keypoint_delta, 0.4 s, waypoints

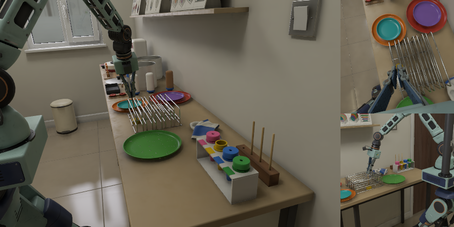R -192 317 1076, 0 94 33, 95 -10 28, 5. Base. Camera 466, -2 37 93, 100 5 0

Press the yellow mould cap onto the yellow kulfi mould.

R504477502498500497490502495 B500500500
